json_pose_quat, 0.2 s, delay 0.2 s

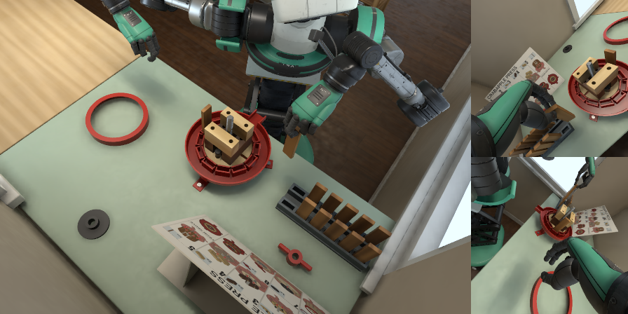R 271 -430 192, 0 0 -100, 51 86 0, 21, tips 15 28 124, 23 64 125, 6 65 126, -10 40 66, -22 39 60. L 507 20 265, 1 0 -100, -74 68 -1, 7, tips 15 -36 124, 24 -59 125, 7 -58 125, -9 -41 57, -21 -41 52. Base. Camera 975 -90 895, -50 -3 -87, -16 99 6
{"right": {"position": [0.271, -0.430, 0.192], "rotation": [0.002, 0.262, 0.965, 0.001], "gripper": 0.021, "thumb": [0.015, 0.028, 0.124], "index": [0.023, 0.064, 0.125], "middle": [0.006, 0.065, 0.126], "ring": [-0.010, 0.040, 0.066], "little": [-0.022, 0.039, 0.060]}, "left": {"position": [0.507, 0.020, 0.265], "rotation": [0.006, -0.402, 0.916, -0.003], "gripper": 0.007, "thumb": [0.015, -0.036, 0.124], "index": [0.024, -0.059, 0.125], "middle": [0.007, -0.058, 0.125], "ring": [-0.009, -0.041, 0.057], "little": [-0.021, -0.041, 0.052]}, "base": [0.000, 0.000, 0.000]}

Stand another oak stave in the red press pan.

{"right": {"thumb": [0.015, 0.029, 0.124], "index": [0.024, 0.065, 0.126], "little": [-0.021, 0.039, 0.060]}, "left": {"position": [0.460, -0.055, 0.337], "rotation": [0.006, -0.268, 0.963, -0.003], "gripper": 0.000, "thumb": [0.017, -0.052, 0.118], "index": [0.023, -0.052, 0.123], "middle": [0.006, -0.051, 0.122], "ring": [-0.010, -0.042, 0.056]}}
